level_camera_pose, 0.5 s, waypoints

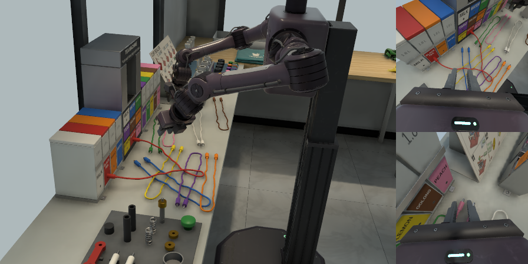R -90 774 1957, -24 82 52, 91 0 42, 24. L -77 606 1247, -37 74 56, 84 1 54, 24. Base. Camera 1620, 2 44 90, 100 -5 0
R478693739476582552591500542024 L481651562463574556584501554024 B500500500

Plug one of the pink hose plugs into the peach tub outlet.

R476697740479582553593500537024
